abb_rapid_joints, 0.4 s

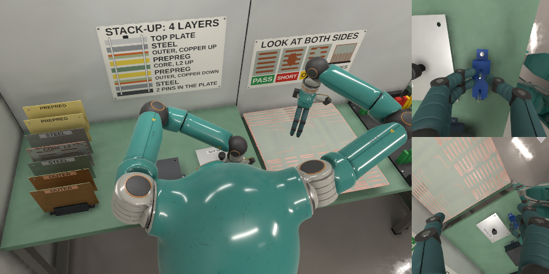R joints 74 90 -48 114 103 -97 -111, 393 -344 271, 1 1 -100, -91 42 -1, 126, tips 0 -75 146, 12 74 147, -12 74 147. L joints 97 15 -94 104 -103 71 -63, 295 -89 45, 7 -1 -100, -99 -8 -7, 16, tips 0 17 146, 12 -16 147, -12 -16 147. Torso joints 478. Base. Camera -394 135 1115, 65 -11 -75, -13 -99 3
T_ROB_R: MoveAbsJ [73.8,89.9,-48.1,113.9,103.1,-96.9,-111.1], vmax, fine, tool0;
T_ROB_R: g_MoveTo 126.1;
T_ROB_R: Set_thumb [0.0,-74.9,145.6];
T_ROB_R: Set_index [11.5,73.7,146.7];
T_ROB_R: Set_middle [-11.5,73.7,146.7];
T_ROB_L: MoveAbsJ [97.2,14.8,-94.3,104.4,-102.9,71.4,-63.0], vmax, fine, tool0;
T_ROB_L: g_MoveTo 16.3;
T_ROB_L: Set_thumb [0.0,17.4,145.7];
T_ROB_L: Set_index [11.5,-16.1,146.6];
T_ROB_L: Set_middle [-11.5,-16.1,146.6];
Set_torso [477.8];
Set_base [0.0,0.0,0.0];

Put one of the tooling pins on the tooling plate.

T_ROB_R: Set_index [11.5,73.6,146.8];
T_ROB_R: Set_middle [-11.5,73.6,146.8];
T_ROB_L: MoveAbsJ [97.2,14.7,-94.2,104.1,-102.8,71.4,-63.2], vmax, fine, tool0;
T_ROB_L: g_MoveTo 4.2;
T_ROB_L: Set_thumb [0.0,10.3,145.8];
T_ROB_L: Set_index [11.5,-11.1,146.6];
T_ROB_L: Set_middle [-11.5,-11.1,146.6];
